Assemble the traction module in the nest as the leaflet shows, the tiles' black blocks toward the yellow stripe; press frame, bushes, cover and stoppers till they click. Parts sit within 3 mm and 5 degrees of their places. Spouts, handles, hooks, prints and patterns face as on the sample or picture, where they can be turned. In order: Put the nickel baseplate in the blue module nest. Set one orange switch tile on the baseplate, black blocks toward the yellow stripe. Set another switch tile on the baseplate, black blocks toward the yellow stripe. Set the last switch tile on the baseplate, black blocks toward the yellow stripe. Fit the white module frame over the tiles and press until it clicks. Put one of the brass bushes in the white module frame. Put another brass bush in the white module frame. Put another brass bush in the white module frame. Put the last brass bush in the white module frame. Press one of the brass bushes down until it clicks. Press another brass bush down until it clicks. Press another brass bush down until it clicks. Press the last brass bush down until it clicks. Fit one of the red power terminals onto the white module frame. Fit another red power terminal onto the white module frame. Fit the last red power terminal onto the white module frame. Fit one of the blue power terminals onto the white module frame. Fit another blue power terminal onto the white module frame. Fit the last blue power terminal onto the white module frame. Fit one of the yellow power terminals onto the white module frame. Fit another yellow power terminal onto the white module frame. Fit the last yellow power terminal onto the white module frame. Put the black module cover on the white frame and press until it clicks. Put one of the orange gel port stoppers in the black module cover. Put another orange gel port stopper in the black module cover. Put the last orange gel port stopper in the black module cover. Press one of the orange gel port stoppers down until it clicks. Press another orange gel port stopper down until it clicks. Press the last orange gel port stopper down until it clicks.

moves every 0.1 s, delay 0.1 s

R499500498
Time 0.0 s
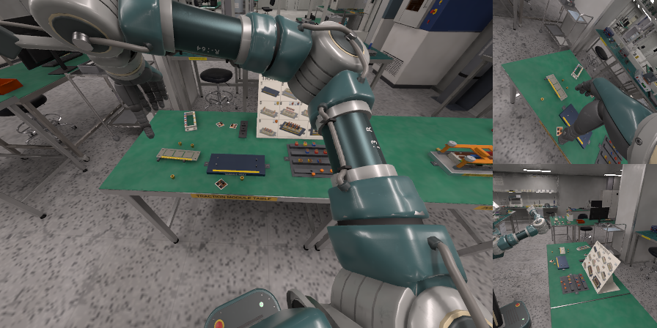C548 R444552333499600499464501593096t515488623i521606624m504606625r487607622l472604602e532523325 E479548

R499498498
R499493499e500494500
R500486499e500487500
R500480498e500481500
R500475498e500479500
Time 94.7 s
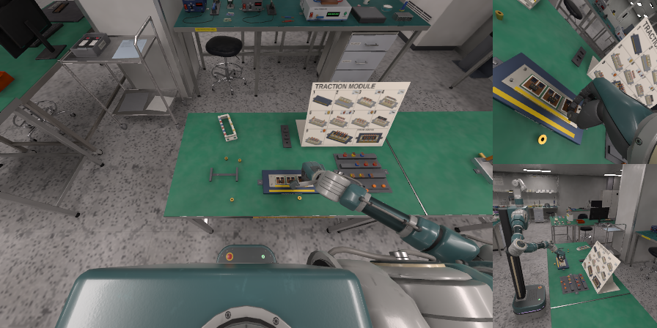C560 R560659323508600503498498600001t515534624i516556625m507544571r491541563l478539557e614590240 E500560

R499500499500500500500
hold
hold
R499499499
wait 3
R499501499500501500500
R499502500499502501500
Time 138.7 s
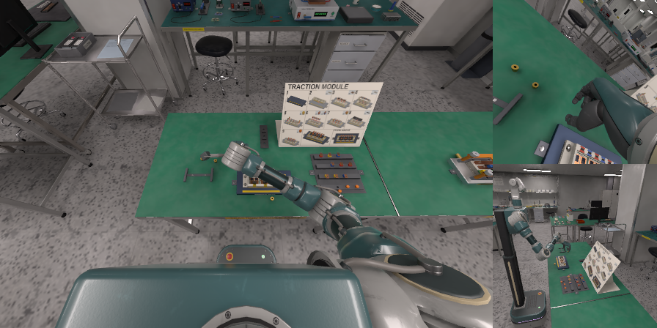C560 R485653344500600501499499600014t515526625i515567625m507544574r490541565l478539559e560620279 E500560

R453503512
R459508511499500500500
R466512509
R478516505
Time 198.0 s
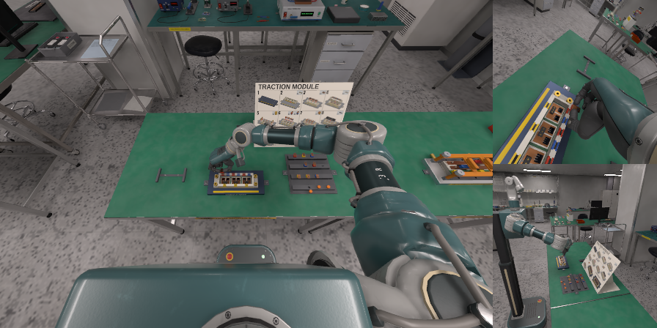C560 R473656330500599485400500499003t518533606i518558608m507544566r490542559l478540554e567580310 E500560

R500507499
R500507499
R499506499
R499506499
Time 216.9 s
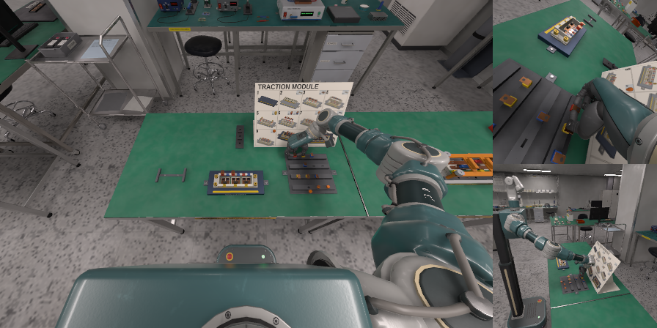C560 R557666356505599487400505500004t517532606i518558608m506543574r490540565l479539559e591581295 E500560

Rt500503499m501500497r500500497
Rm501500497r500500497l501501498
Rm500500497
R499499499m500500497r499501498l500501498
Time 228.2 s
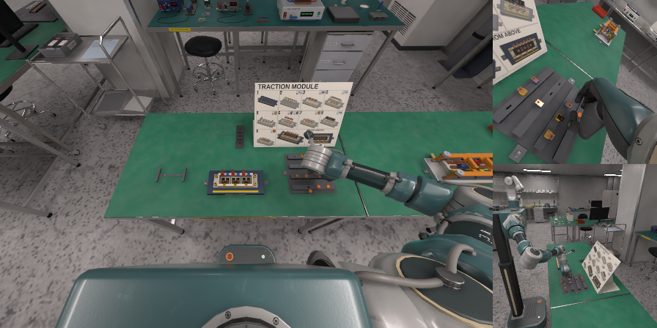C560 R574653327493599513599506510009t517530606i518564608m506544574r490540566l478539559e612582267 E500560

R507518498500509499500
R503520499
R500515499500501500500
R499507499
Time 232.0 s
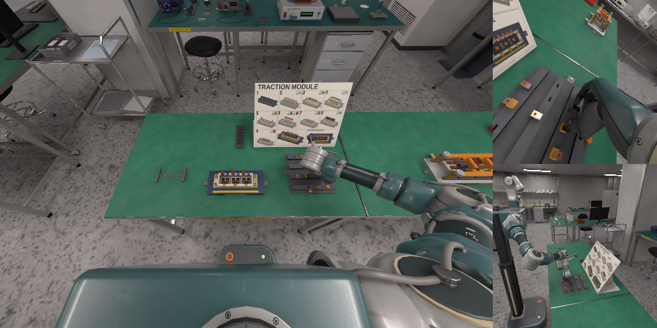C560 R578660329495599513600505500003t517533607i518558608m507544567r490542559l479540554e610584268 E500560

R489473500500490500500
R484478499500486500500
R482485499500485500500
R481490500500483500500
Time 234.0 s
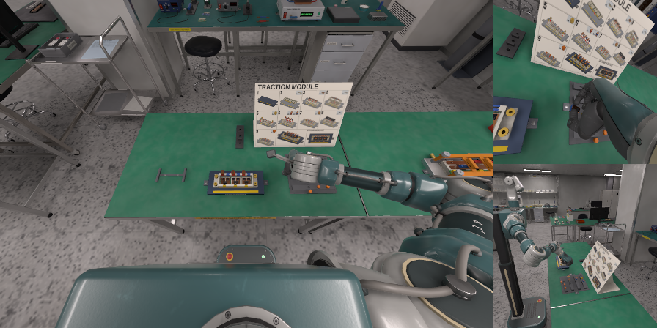C560 R539648329486599500534505594003t517533607i518558608m507544567r490542559l479540554e610579272 E500560

R477499500501480500500
R477499500501480500500
R477499500500480500500
R478499500500481500500
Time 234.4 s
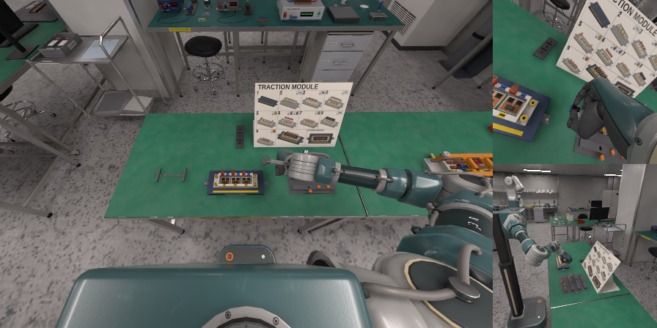C560 R530648330487599496506505600003t517533607i518558608m507544567r490542559l479540554e609579274 E500560

R477499500500480500500
R477500499500480500500
R477500500500480500500
R477499500500480500500e493494514
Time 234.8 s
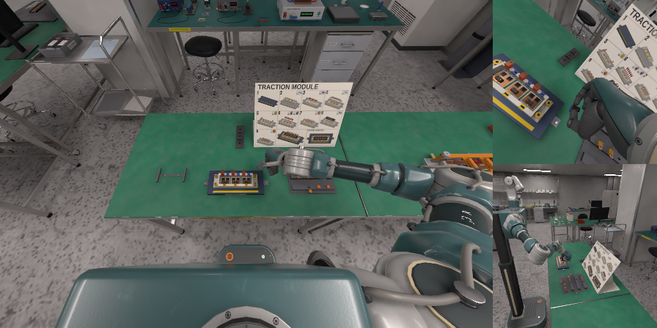C560 R521648330488599492478505597003t517533607i518558608m507544567r490542559l479540554e607579278 E500560

R477499500500480500500e492493516
R477499500500481500500e491494516
R477500499500481500500e490495516
R477500499500480500500
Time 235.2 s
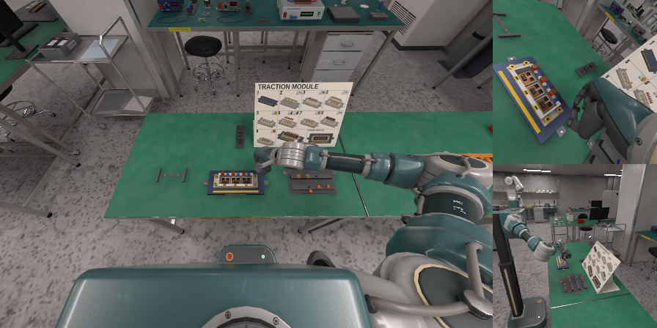C560 R511647330491599489449505586003t517533607i518558608m507544567r490542559l479540554e602577286 E500560

R477500499500480500500
R477499500500481500500
R478499500500481500500
R480499500500482500500
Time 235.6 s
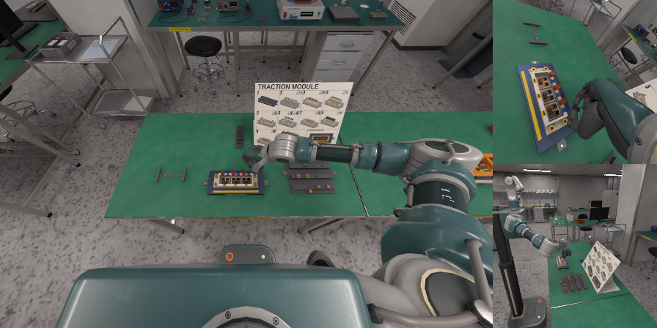C560 R503647330494599487430505571003t517533607i518558608m507544567r490542559l479540554e598575292 E500560

R481500499500484500500
R482500499501486500500
R484501499500486500500
R485500499500487500500
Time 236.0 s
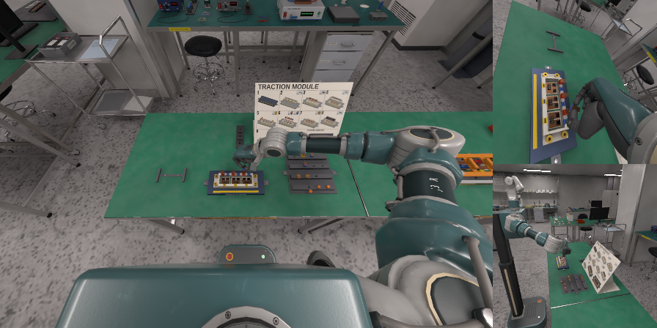C560 R496648330497599486416505553003t517533607i518558608m507544567r490542559l479540554e592572298 E500560

R486500499500488500500
R486500499500488500500
R486500499500488500500
R486501499500489500500e486497510
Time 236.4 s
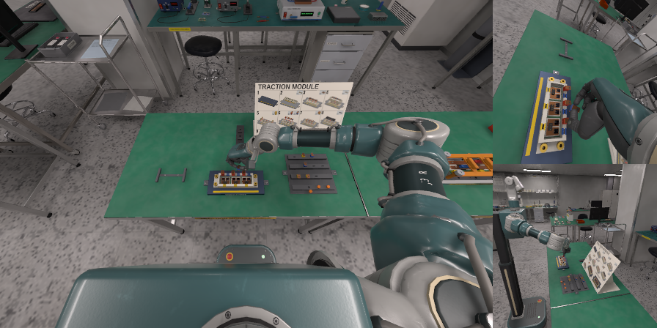C560 R490648330500599486407505537003t517533607i518558608m507544567r490542559l479540554e586571303 E500560

R486502499500489500500
R487501499500490500500
R487501499500490500500
R488502499500490500500
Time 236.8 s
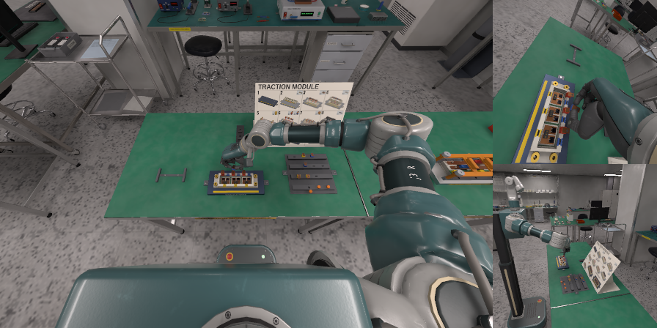C560 R485648330502599486403505523003t517533607i518558608m507544567r490542559l479540554e581571307 E500560

R488503499500490500500
R489503499500491500500
R489503499501491500500
R489505499501492500500
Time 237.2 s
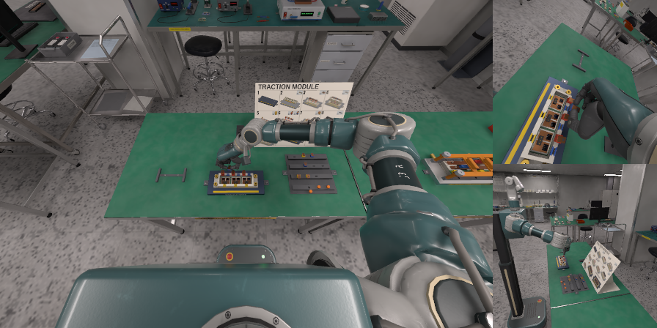C560 R481650330503599486401505509003t517533607i518558608m507544567r490542559l479540554e575573309 E500560

R490507499500492500500
R493512499500495500500
R496516499500497500500
R499512499i501496497
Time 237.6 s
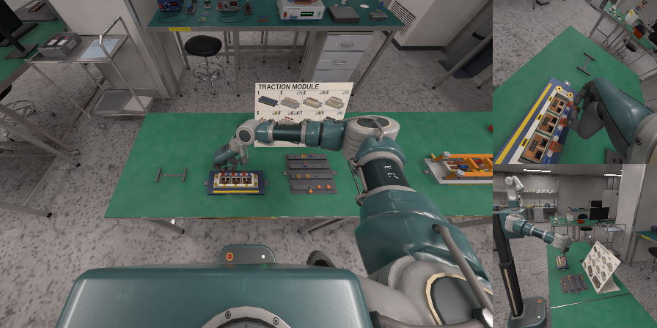C560 R478654330505599487400505500003t517533607i518558608m507544567r490542559l479540554e570578309 E500560

hold
hold
hold
R499500499
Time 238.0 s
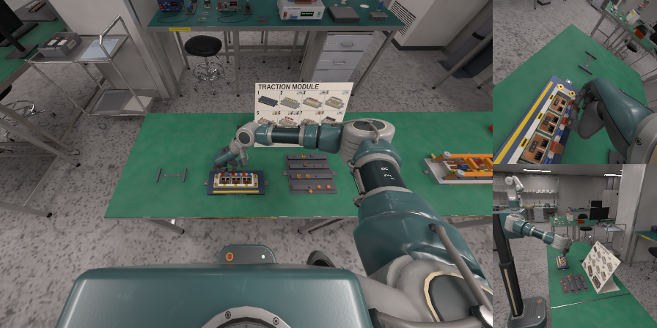C560 R478656330505599487400505500003t517533607i519558608m507544567r490542559l479540554e569578309 E500560

hold
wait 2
R499500499499501499500
R500500499499502497500
R500500499498502497500
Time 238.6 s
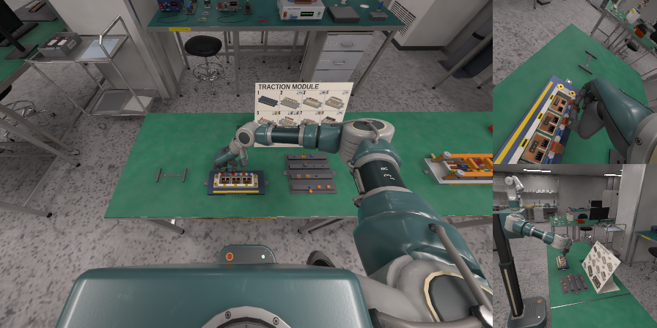C560 R478656330506599486400506501003t517533607i519558608m507544567r490542559l479540554e569578310 E500560

R500500499498502497500
R500503499
R500505500499501498500e496498502
R500507499
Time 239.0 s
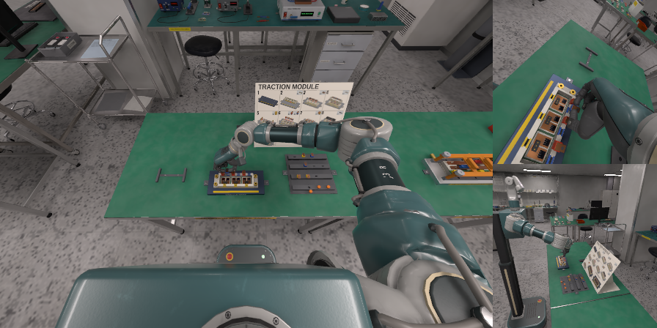C560 R479657330508598484400509503003t517533607i519558608m507544567r490542559l479540554e568578310 E500560

R499506499
hold
R499501499
hold
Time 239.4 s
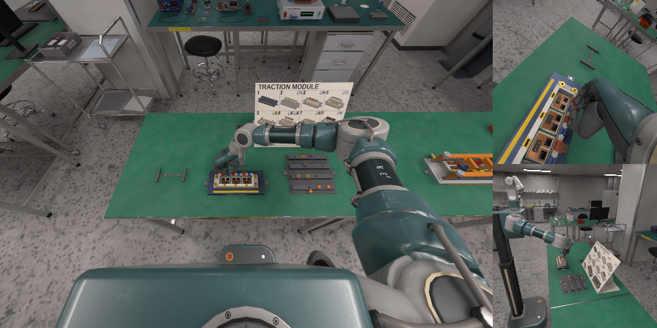C560 R479659330509598483401510503003t517533607i519558608m507544567r490542559l479540554e567578310 E500560

hold
hold
Rt500502498i500498499
Rt500501500i500499500
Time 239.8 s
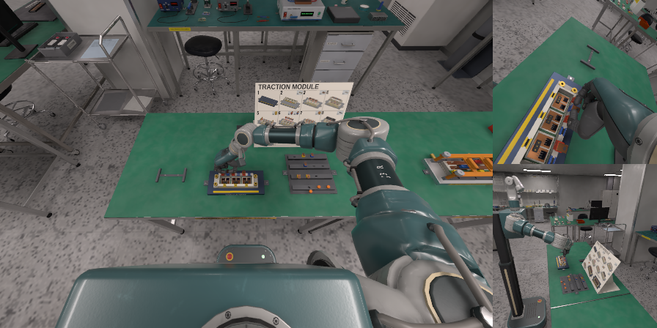C560 R479659330509598483401510503003t517533607i519558608m507544567r490542559l479540554e567578310 E500560

Rt500499500i500501500
Rt500498500i500501500
Rt500497500i500502500
Ri499505500m500500503r500500502l500500502
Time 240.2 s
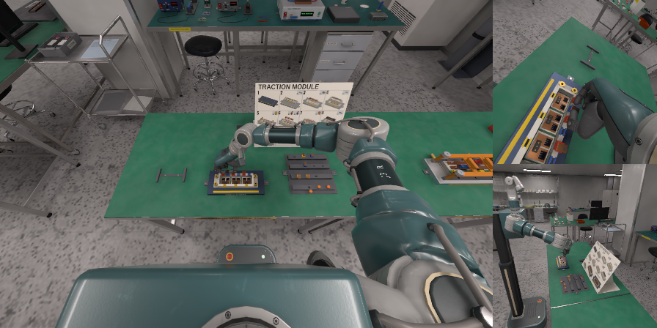C560 R479659330509598483401510503006t517531607i518559608m507544567r490542559l479540554e567578310 E500560

Rt500499500m500500505
Rm500500506
Rr500500502l500500502
hold
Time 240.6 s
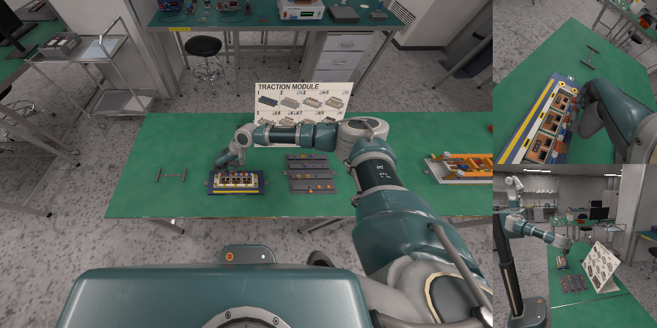C560 R479659330509598483401510503009t517530607i518564608m507544572r490542561l478540556e567578310 E500560

Rm500500501r499500502l500500502
Rr499500502
hold
Rr500500502l500499501
Rr500499501
Rl501499501
R499500499r500499501
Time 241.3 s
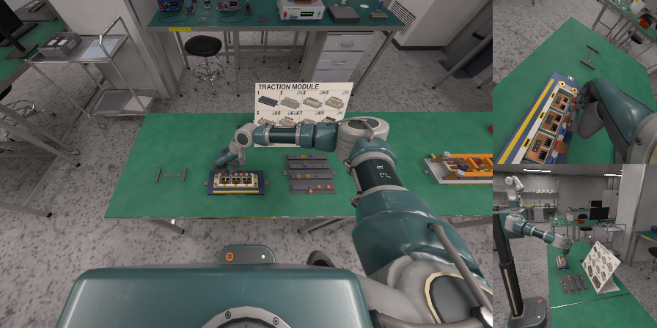C560 R479659330509598483401510503009t517530607i518564608m507543574r490541565l478540559e567578310 E500560

hold
hold
hold
R499491499
R502483500
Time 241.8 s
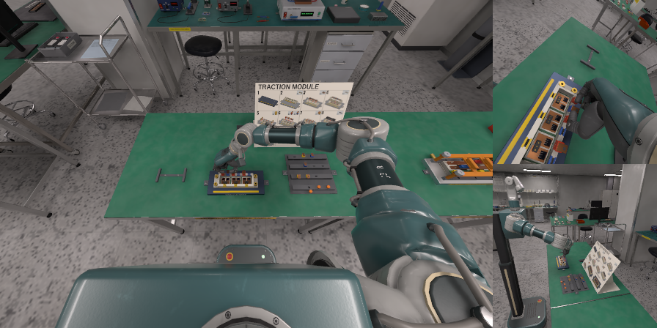C560 R479659330509598483401510503009t517530607i518564608m507543574r490540566l479539560e567578310 E500560

R513477503
R527479506
R539485510501500501500
R546492513501499502500e533494485
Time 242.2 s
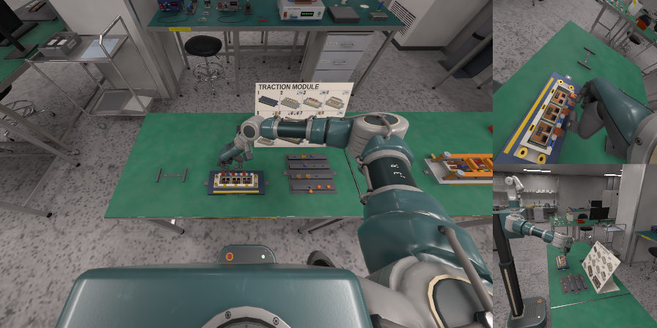C560 R486650332509598483400510503009t517530607i518564608m507543574r490540566l479539560e573574309 E500560

R550497514
R552498515500499501500
R553499515500499501500
R554500515500499501500e525499481
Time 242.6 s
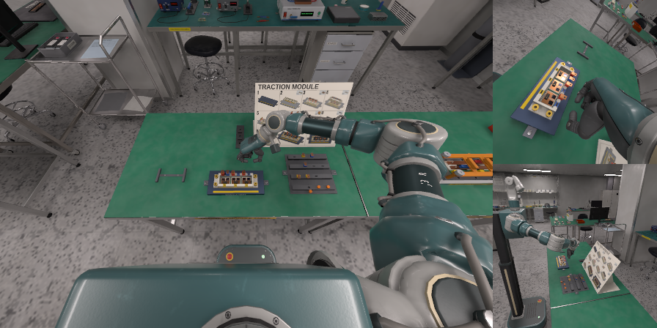C560 R507649338506599484400507502009t517530607i518564608m507543574r490540566l479539560e586572303 E500560

R554500515500500501500e521499483
R554500515501500502500e519499484
R554500515e515499487
R555500515501499501500e511501490
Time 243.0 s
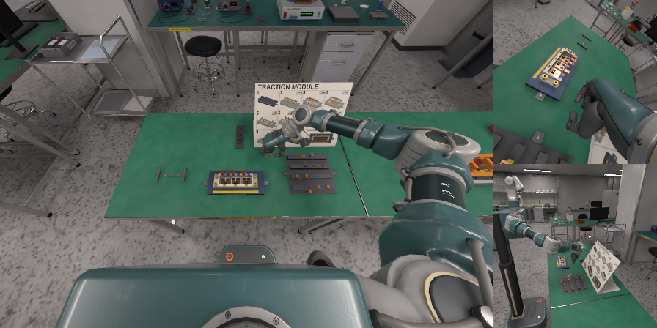C560 R529649345504599485400504501009t517530607i518564608m507543574r490540566l479539560e595572295 E500560

R554500515500499501500e508501491
R554500515500499502500e505500494
R553500515
R551502515501499501500
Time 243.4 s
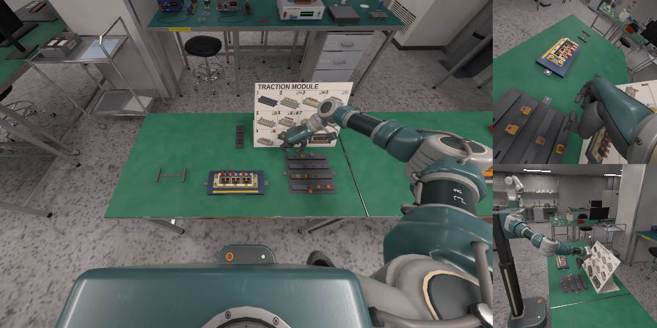C560 R554649353501599486400501500009t517530607i518564608m507543574r490540566l479539560e600572291 E500560

R546505513
R542509511501500501500
R534515509500500501500
R525521507
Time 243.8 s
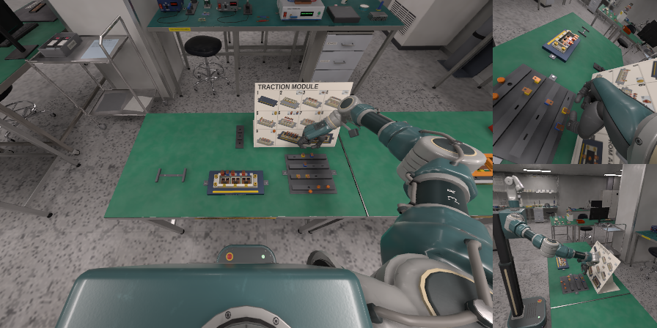C560 R571652357499599487400499500009t517530607i518564608m507543574r490540566l479539560e598574292 E500560

R513523503
R504520500
R499512498
hold
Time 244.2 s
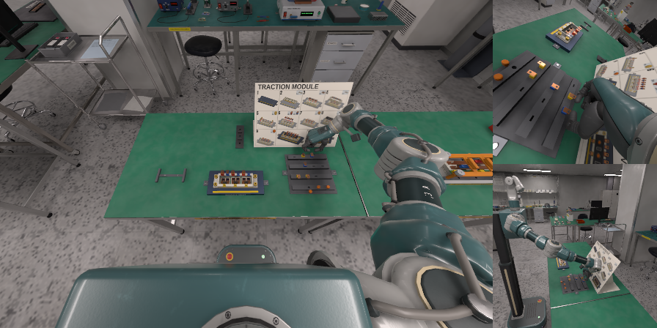C560 R576661359499599486400499500009t517530607i518564608m507543574r490540566l479539560e589581297 E500560

hold
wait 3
R499498498
hold
hold
